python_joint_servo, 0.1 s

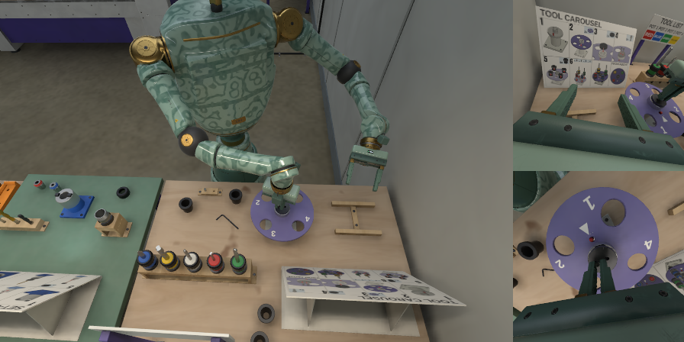R joints 65 -3 -65 55 89 -113 132, 522 8 151, 0 0 -100, 70 71 0, 8. L joints 34 50 -37 87 -92 36 -54, 595 267 228, 69 -61 -40, -66 -75 1, 75. Torso joints 423. Base. Camera 921 -215 971, -56 20 -81, 38 93 -3
right.servo_j([1.132, -0.053, -1.137, 0.954, 1.552, -1.975, 2.302])
right.gripper.move(0.008)
left.servo_j([0.601, 0.866, -0.638, 1.512, -1.612, 0.629, -0.945])
left.gripper.move(0.075)
torso.move(0.423)
base.move(0.000, 0.000, 0.000)

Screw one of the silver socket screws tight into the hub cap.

right.servo_j([1.133, -0.055, -1.137, 0.947, 1.549, -1.971, 2.266])
right.gripper.move(0.000)
left.servo_j([0.601, 0.866, -0.638, 1.511, -1.611, 0.630, -0.947])
